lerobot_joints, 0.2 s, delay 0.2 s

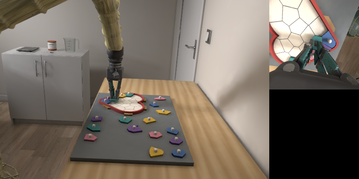R joints 124 26 34 105 -63 -48 4, 731 -154 862, 0 0 -100, -76 65 0, 12. Torso joints 616. Base. Camera 163 -1203 1310, 52 79 -33, 84 -54 4
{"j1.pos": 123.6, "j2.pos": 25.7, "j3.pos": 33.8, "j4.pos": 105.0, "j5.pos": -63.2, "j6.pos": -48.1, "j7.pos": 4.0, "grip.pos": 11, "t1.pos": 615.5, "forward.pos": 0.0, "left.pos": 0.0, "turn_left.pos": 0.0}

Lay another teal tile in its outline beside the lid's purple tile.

{"j1.pos": 123.0, "j2.pos": 25.2, "j3.pos": 33.6, "j4.pos": 104.9, "j5.pos": -63.5, "j6.pos": -47.4, "j7.pos": 4.5, "grip.pos": 0, "t1.pos": 615.5, "forward.pos": 0.2, "left.pos": 0.1, "turn_left.pos": 0.0}
